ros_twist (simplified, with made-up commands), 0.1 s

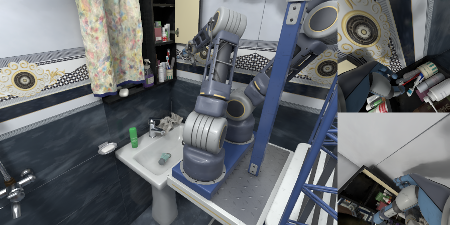R 446 -339 1690, 93 36 -1, 34 -90 -25, 81, tips 13 -10 103, 18 89 104, 3 90 105, -11 90 102. L 682 -341 1338, 89 9 -44, -13 99 -6, 14, tips 13 -21 105, 13 -58 105, 6 -37 62, -8 -34 55. Camera -48 578 1572, 60 -65 -47, -75 -67 -2

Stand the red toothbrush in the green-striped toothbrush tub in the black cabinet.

finished: true
